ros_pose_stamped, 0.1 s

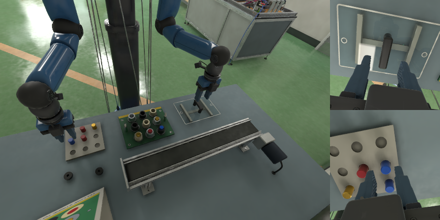R 389 -273 65, 0 0 -100, 13 -99 0, 32. L 314 329 111, -1 0 -100, 13 -99 -1, 46. Base. Camera 754 -46 614, -59 26 -76, 26 96 12
right_pose: {position: {x: 0.3886, y: -0.2727, z: 0.0648}, orientation: {x: -0.998, y: -0.067, z: -0.002, w: 0.001}}
right_gripper: {position: 0.0322}
left_pose: {position: {x: 0.3143, y: 0.3285, z: 0.1114}, orientation: {x: -0.998, y: -0.064, z: 0.003, w: 0.002}}
left_gripper: {position: 0.0464}
base: {forward: 0.0000, left: 0.0000, turn_left: 0.000}

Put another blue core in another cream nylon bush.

right_pose: {position: {x: 0.3875, y: -0.2734, z: 0.0566}, orientation: {x: -0.998, y: -0.067, z: -0.003, w: 0.001}}
left_pose: {position: {x: 0.3144, y: 0.3284, z: 0.1115}, orientation: {x: -0.998, y: -0.064, z: 0.003, w: 0.003}}
base: {forward: -0.0001, left: 0.0000, turn_left: 0.000}
